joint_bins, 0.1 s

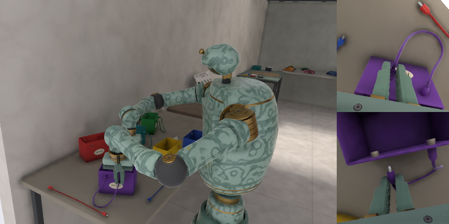R joints 82 16 -83 89 -135 100 134, 490 -2 98, 1 16 -99, 100 -6 0, 11. L joints 80 40 -79 98 -130 102 110, 501 170 99, -1 -15 -99, 100 -7 0, 11. Torso joints 304. Base. Camera 367 1050 688, -5 -95 -31, -100 3 6

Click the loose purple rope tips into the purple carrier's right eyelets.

128 127 128 131 127 129 131 0 128 128 128 132 127 129 130 1 128 128 128 128
